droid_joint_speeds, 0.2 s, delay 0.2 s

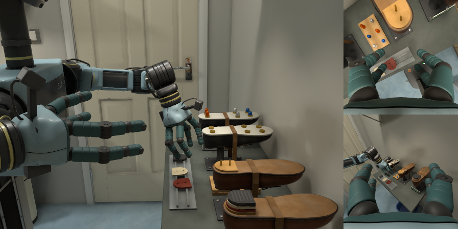R joints -7 30 67 140 119 -86 78, 322 -304 391, 68 73 -7, 72 -68 -17, 112, tips 19 -66 131, 19 66 131, -19 66 131, -19 -66 131. L joints 76 34 -71 117 -113 94 -43, 462 54 182, 34 -12 -93, -48 -87 -6, 64, tips 19 40 131, 19 -40 131, -19 -40 131, -19 40 131. Torso joints 671. Base. Camera 426 -735 541, -1 95 -31, 100 0 -3

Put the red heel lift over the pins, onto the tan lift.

[0.00, 0.00, 0.00, 0.00, 0.00, 0.00, 0.00, 0.00, 0.000, 0.000, 0.000, 0.000, 0.000, 0.000, 0.000, 0.000, 0.000, 0.000, 0.000, 0.000, -0.20, 0.46, -0.33, 0.05, -0.23, -0.50, -1.48, 0.43, 0.000, 0.000, 0.000, 0.000, 0.000, 0.000, 0.000, 0.000, 0.000, 0.000, 0.000, 0.000, 0.000, 0.000, 0.000, 0.00]
